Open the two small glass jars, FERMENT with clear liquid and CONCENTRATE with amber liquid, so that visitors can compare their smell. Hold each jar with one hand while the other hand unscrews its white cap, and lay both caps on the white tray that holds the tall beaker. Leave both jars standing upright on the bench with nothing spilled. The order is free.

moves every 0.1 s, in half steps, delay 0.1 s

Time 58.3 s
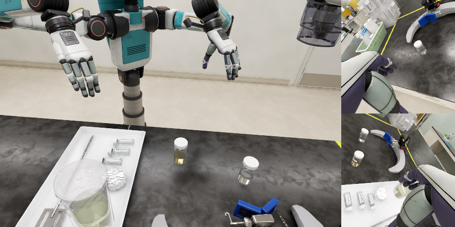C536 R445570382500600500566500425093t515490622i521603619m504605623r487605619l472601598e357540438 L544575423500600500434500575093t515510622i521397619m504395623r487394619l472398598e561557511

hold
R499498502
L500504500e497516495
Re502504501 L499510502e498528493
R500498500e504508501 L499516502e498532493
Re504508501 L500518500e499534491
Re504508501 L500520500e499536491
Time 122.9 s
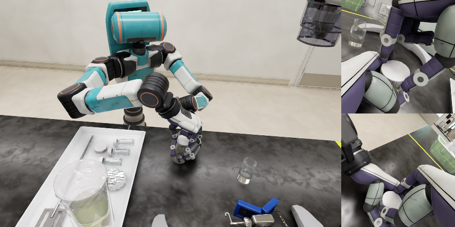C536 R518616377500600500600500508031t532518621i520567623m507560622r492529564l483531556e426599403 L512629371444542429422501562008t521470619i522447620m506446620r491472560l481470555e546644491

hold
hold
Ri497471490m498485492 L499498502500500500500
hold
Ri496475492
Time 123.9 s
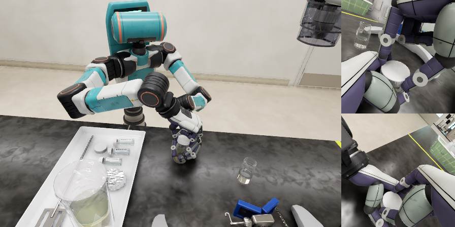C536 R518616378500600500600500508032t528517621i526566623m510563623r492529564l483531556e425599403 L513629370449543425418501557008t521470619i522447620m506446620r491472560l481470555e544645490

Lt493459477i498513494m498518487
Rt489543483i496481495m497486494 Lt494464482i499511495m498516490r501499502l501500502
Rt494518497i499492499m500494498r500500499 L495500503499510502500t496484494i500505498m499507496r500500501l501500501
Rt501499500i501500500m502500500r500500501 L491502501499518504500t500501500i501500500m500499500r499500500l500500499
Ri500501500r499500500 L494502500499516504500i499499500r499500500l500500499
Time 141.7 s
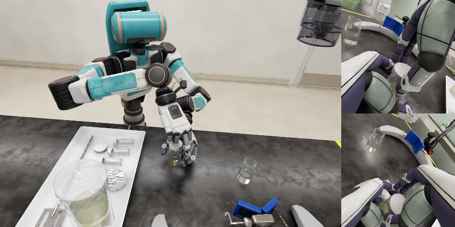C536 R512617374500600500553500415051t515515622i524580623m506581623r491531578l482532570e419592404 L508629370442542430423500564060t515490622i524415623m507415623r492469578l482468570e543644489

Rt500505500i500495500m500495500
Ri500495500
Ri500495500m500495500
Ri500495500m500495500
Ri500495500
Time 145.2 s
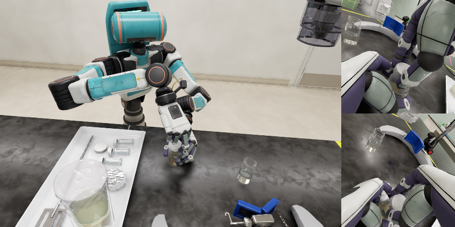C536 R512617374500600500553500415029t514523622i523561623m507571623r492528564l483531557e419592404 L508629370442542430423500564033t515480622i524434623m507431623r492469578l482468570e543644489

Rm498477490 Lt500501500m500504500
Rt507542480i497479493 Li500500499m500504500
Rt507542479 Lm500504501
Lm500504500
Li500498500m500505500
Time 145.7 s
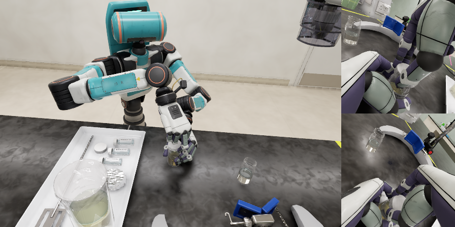C536 R512617374500600500553500416028t516523622i521561622m503570622r492528564l483531557e419592404 L508629370442542430423500564032t515482622i524434622m506436623r492469578l482468570e543644489

Li500496501
Rt504542479 Lt501483496i499503499m499507497r500500498l500500499
Lt502470491i498511497m499512494r500501496l501501496
Lt503465487i498515496m499515492l502501496
Lt504464485i499514496m499519490r500501496l502500496
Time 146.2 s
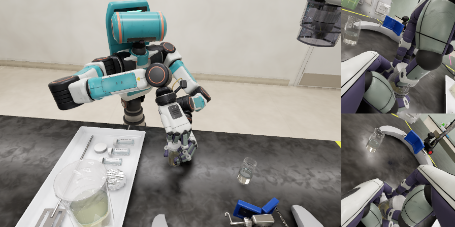C536 R512617374500600500554500416028t515523622i521561622m503570623r492528564l483531557e419592404 L508629370442542430423500564025t515477621i523437621m506438623r492469576l482468568e543644489

Lt505461482i498515495m498522488r500501496l502500496
Rt503542480 Lt506458478i498517494m498524486r500501496l501501496
Lt507454475i497520493m496526485r500501496l501501496
Lt507454473i498520492m496526484r500501496l500501496
L504498501t507455474r500501496
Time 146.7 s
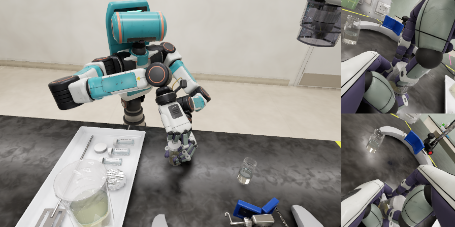C536 R512617374500600500554500416028t514523622i521560622m503570623r492528564l483531557e419592404 L508629370442542430423500564019t515474620i522439621m506440622r492471571l484469561e543644489

Lr500501496l500500497
Li496518493r500501496
hold
Lr500500497l500499499
hold
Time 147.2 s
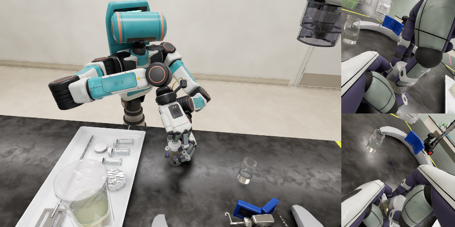C536 R512616374500600500554500416028t513523622i521560622m504570623r492528564l483531557e419592404 L508629369442542430423500564017t515473620i520440621m507441621r492472565l483469557e543644489

hold
R500498500500500500500i499481493m502476489 Lt506457476i500519493r500499498
hold
hold
hold
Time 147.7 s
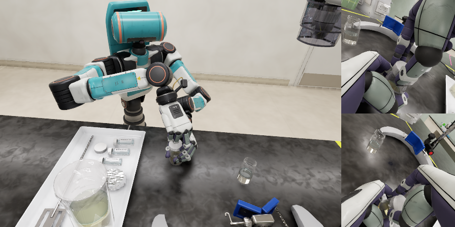C536 R512616374500600501554501416028t513523622i522560622m508570623r492528564l483531557e420592404 L508629369442542430423500564016t515472620i520440621m507442621r492471563l483469556e543644489

hold
R499498502
hold
hold
hold
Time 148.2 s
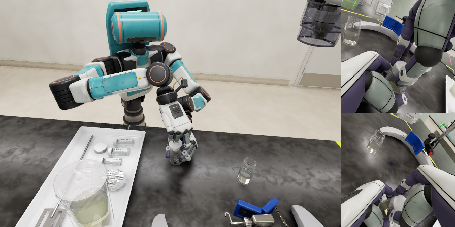C536 R513616375500600501554501416028t512523622i522560622m508570623r492528564l483531557e420592404 L508629369442542430423500564016t515472620i520440621m507442621r492471563l483469556e543644489

R498500499t504527491i499489497m498485495r500500499
R495502496t500505499i500498499m500497499r500500499
R493504496t500499500i500501500m500501500r499500500
Rr499500500
R496504499499502502500i499500500m500501500r500500499
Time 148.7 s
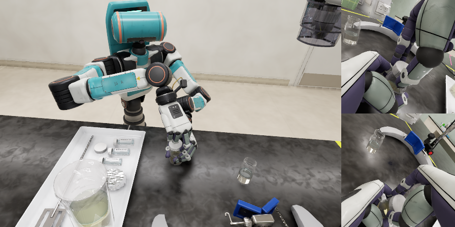C536 R512616374500600500554500416033t513520622i523563623m508572623r492528565l483531557e419592404 L508629369442542430423500564016t515472620i520440621m507442621r492471563l483469556e543644489

Rt500501500i499500500r500500499
R496502499t500497499i499503500m500504499
R496502499500500500500t501496500i499511500m500508500r500501504l500500502
Rt502494500i500518499m499511500r500501506l500500509 Lt505458476i500519492m498523486
Rt502495500i500521497m499510500l500500507
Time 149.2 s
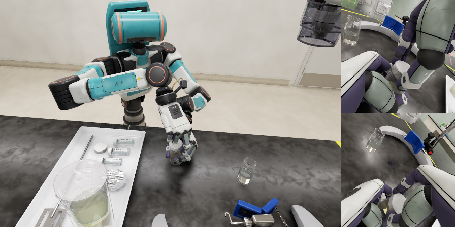C536 R512617374500600500553501415042t513517622i522570624m508578623r492529566l483531558e419592404 L508629369442543430423500564016t515472619i521440621m507442621r492471563l483469556e543644489

Rt501497500i501511499m499505500r499502509l499501509 Lt504460477
Ri501502500m499500500 Lt504460478i497516494
Ri501496501m499498500r499502505l500501506
Rt500501500m499497500r500501502
Rm500497500r500500501l500501502
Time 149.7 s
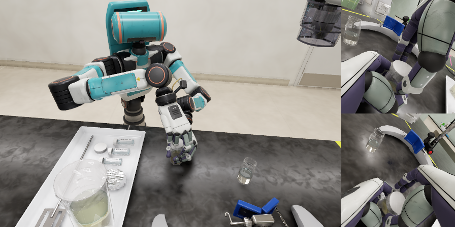C536 R512617374500600500553500415054t514513622i523582623m506583623r491531577l482532569e419592404 L508629370442542430423500564014t516471619i524441621m506442621r492471563l483469556e543644489

Rm500498500l500501502 L499500502
R498498499 L499502502
R494498498 L500502500
R493498496 L500502500
R491500495
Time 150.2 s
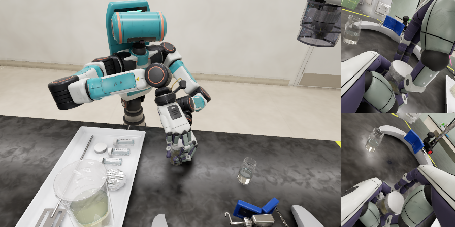C536 R511617374500600500553500415052t515515622i523581623m506581623r491531578l482532570e419592404 L508629370442542430423500564014t516471619i524441621m506442621r492471563l483469556e543644489

R493500496 L500504500
hold
hold
R506500502 L500506500
R510500503 L500508500
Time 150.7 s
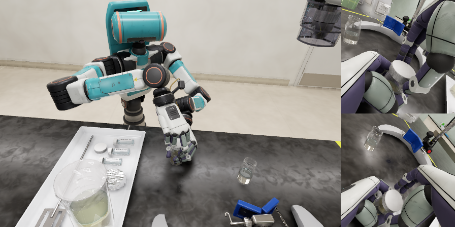C536 R510617373500600500553500415052t515515622i523581623m506581623r491531578l482532570e418592404 L508630370442542430423500564014t516471619i524441621m506442621r492471563l483469556e543644489

R508500502 Lt503461479i496517493
hold
hold
Li499519492
Ri500497500m500498500 L498510499
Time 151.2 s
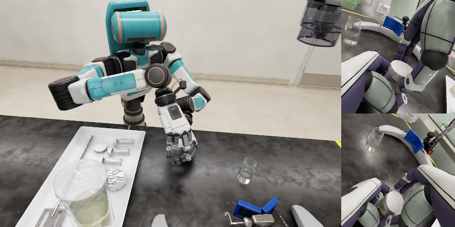C536 R511617373500600500553500415052t515515622i523581623m506581623r491531578l482532570e419592404 L508629370442542430423501564014t516471619i523441620m505442621r492471563l483469556e543644489

Rt500503500i500494500m500495500
Rt501499500m500495500 Lt502461479i493512495
Ri500495500m500495500
Ri500496500m500495500
Rt500499500i500496500m500495500 Li495516494
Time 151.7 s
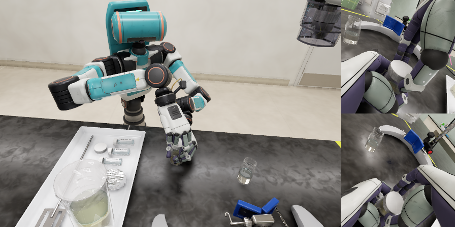C536 R511617373500600500553500415046t515513622i523574623m506575623r491531578l482532570e419592404 L508630370442542430423501564013t516470619i524442620m506443621r492471563l483469556e543644489

Ri500496500m500495500 Li496517493
Ri500496500m500495500
Ri500496500m500495500 Lt501462480i499520492m499522487
Ri500496500m500495500
Ri501500500m500495500
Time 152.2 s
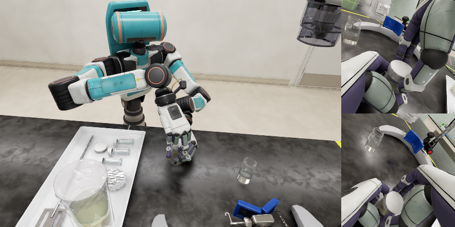C536 R511617373500600500553500415041t515513622i523569623m506568623r491531578l482532570e419592404 L508630370442542430423501564013t516471619i518441620m506443621r492471563l483469556e543644489

Rt501510499i500496499m500495498r500500498l501500499 Lt501461480i502521491m499521487
Rt502526495i499489498m499489495r500499496l501499497
Rt504540487i497481495m499481491l501499496
Rt504542484i497479494m499479490r500499496l502499496 L500508500t500461480i498518492
Rt505544482i497476493m499476489r500499496l502500496
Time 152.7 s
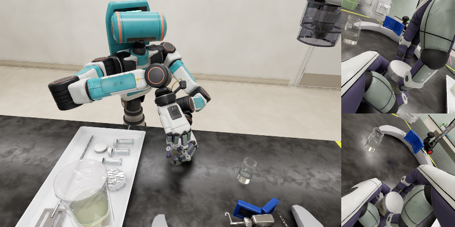C536 R511617373500600500554500416035t515517622i523567623m506566622r492531575l482531567e419592404 L508630370442543430423501564013t516471619i522442620m506443621r492471563l483469556e543644489

Ri497476492r500499496l502500496
Rr500499496l501499496 Li502521490
Rt505537487i497480494m499479491r500499496l500499496
R500500500t505536487m499480492r500499496l500499496 Lt500461480i501520491
Rt505541483i498479493m498479490r500499496 Li497514494
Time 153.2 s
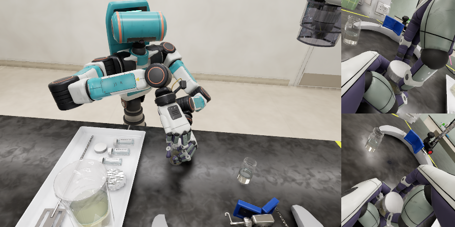C536 R511617373500600500554501416035t515516622i523566623m508565623r492529570l484530560e419592404 L508630370442543431423501564012t516471619i525444620m506443621r492471563l483469556e543644489

R502500501500498500500t504540485i497480494m497480491r500499496l500500498 Li496512495
R504500501500480500500t504533489i498484496m498483493r500500496l500501498 Li497515494
R503500503500460500500r500500496
R505500504500446500500t503535488i498482495m499482492 Li498517493
R506502506500436500500t500539485i497478493m499481491r500500497
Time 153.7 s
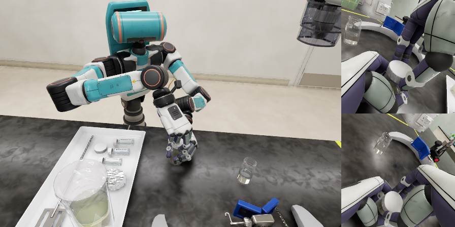C536 R512617374499600500569500428034t520517622i524567623m506564623r492528565l483531556e417594404 L508629370442542430423501564013t516471619i521443620m506443621r492471563l483469556e543644489

R506502508501432498500t497542482i497475492m499480490e490510499
R504500508501432498500t495544481i497474491r500501498e501508498
R504500508500438500500t492543481
R502500507502448501500t489542482i495474491 Lt498462480i499517492
R500500506502468501500t486541482
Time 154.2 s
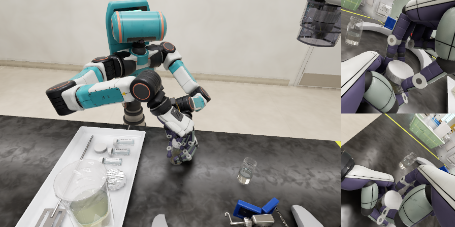C536 R513617374500600499597500477028t529520621i527567623m500559621r492529564l483531556e416597403 L509629370443542429422501563012t517470619i522443620m506443621r493471562l483469556e543644490

R501500503500486500500t484540483i493473491m505483491 Li497515494r499500501
R499500502500494500500t482540482 Li495506498
R500500500
R499500502502494501500t482539482i498470490m505480489 Lt496462480i497514494
R501500503500482500500 L494508498499512502500
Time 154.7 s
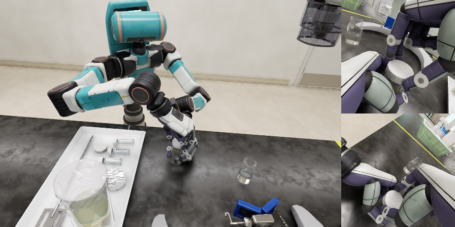C536 R513617375500600500599500485029t528521621i522569623m500560622r492529564l483531556e418598403 L509630370443543429422501563012t518470619i524443620m506443621r492472561l482469556e543644489

R501500503500470500500 L492510500499522502500
R501502503502464501500t482541481i489476492m502482490 L492510500500528500500t495461479i497510496
R501502504502464501500i487478493m500484492 L494508500501528503500
R501502504500476500500t482543481m499485493 L496508499501520503500
R501502503501488498500t487542481m497480491 Li498512495
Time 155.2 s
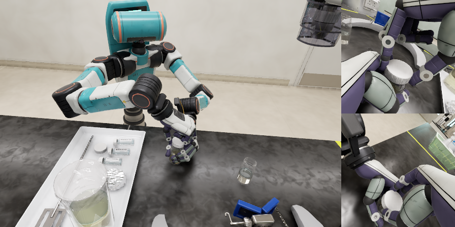C536 R513617375499600500600501508033t514520621i528567623m507568624r492529564l483531556e421599403 L508630370433543439433501574010t520469619i522445620m506444621r492472560l482469556e546642490

R501502496501496498500t499537485i493476492m499471485 Li498515493l501500501
hold
R500500500t512535487m496470485
Rt516537486m495471486
Rt518538486i496480493
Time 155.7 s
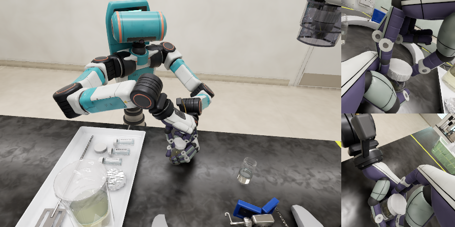C536 R513617377500600500599500511030t498521619i524563622m507569624r492529564l483531556e422599403 L508630370431544442436500576009t521468619i522444619m505444621r492472560l481469556e547640490

Rt519539485m498470485
Rt520539485m495472486
R500500500500500500500t521540484i496479492m495471486
hold
Rt517541483i496477492m499470485 Lt493462478i498513494
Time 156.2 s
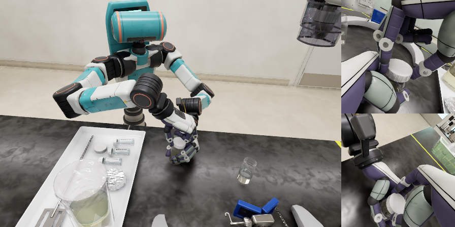C536 R513617377499600499599501512033t507519621i525564623m505568624r492529564l483531556e422599403 L507630370431544442436500577009t520469619i522445619m506444621r492472561l481469556e547640490

hold
Rt514542482i495476491
Rm497472486
Rt513541483m497474487 Lt495462479i499511496m499520487
R501502498t506521495i495489497m498487495r500500499 Lt496481493i499505499m500510495r500500501
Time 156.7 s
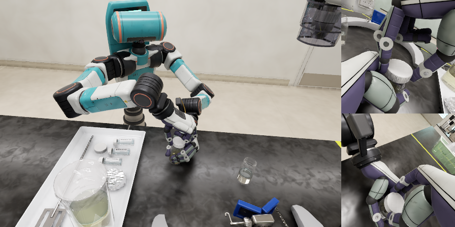C536 R513617376499600499599501511033t511518622i528564623m508567624r492529564l483531556e422599403 L507630371432544442435501576009t520469619i522446619m506444621r492472561l481469556e547640491

R500502492t499500500i499501500m501500500r500500499 L499506497t501500500i499500500m499500500r500500499l500500499
R500502492m502502500r499500500 L499504497t500500499i499500500m499499500r500500499l500500499
Rt496500500i500499500r499500500 L498500499499500504500t499500500i500500499m499499500l501500500
R499494497t497500499i499500500m501502500r500500499 Lm500499499l501500500
R499480497t498500499i499501500m501503500r500500499 Lt498500500i500498500m500498500r500500501l500500501
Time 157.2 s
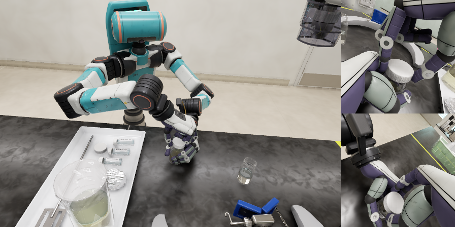C536 R513617375499600500599501511038t512515622i527567623m507568624r492529564l483531556e423599403 L507630370431543442435500576015t522473620i522443620m505442621r492472560l481469556e547640490

R500468500501506498500t500497499i499506500m501507500r500500501l500500502 Lt497504500i500493501m500493500r500500503l500500502
R499466502501516498500t502497500i499510499m499509499r500500503l500500506 Lt495509501i501481503m501483501r500499508l501499505
R497476501500526500500t504496501i498512500m499510499r499501509l500500510 L503498503t493514501i501477503m501481501r499497515l501499507
R498490499500534500500i498510500m498508499l500500506 L508498509t494516501i501478502m501483501r499498511l501499510
R498498499500550500500t502500500l500501508 L513498512t498510501m500489501r499498509l500499507
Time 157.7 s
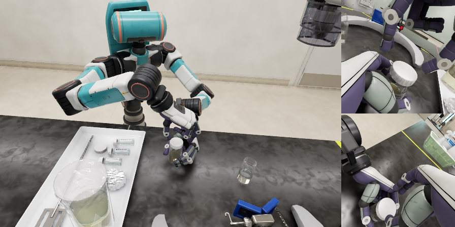C536 R513610375500600500600500497053t513511622i525578623m507579623r492529571l482531563e422596403 L508630371431542441435500576045t516483621i523423623m506424622r492471571l482469561e547641491

R496500499500568500500t501502500i499502500m499502500r500501503l500501506 L517500514t500504501l500499506
R496498499500578500500r500501503l500501506e480478504 L517500514t501499500i500499500r500499503l500499502
R498500499500580500500r500501503l500501502 L513498512t501499500i500501500l501500504
R499498497500582500500l500501502 L510498509i500502500l500500502
R498498499500582500500
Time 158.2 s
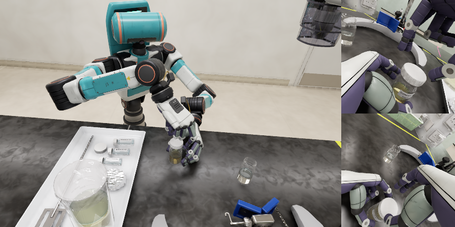C536 R512610374500600500571501430055t514513622i524582623m506583623r491531577l482532569e418591404 L512630374431542441435500576059t515489622i524415623m506416623r491469578l482468570e551642494

R498500499500580500500 Ll500500501
R498500499500580500500e546472506
R498500499500582500500
R498498499500582500500
R499500497499580502500e562466517
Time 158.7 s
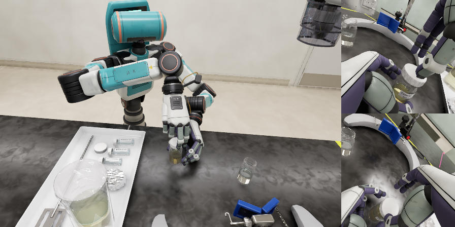C536 R511610374500600500509500400055t515513622i524582623m506583623r491531578l482532570e428586405 L512630374431542441435500576058t515489622i524416623m506416623r491469578l482468570e551642494

R498500499499580502500e563444528
R497496501500582500500e567440535
R496498499500582500500e571444541
R497500497500570500500e563454540
R496498499500552500500e551470532
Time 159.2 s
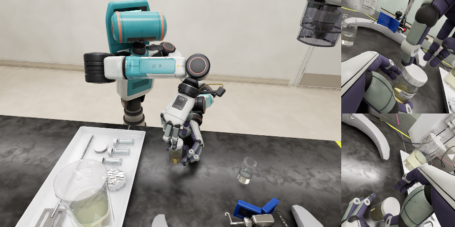C536 R511611373500600501438500422055t515513622i524582623m506583623r491531578l482532570e445573413 L512630374431542441435500576058t515489622i524416623m506416623r491469578l482468570e551642494

R498498499500532500500
hold
hold
R497498501
R497498501500500500500 Li500501500m500501500
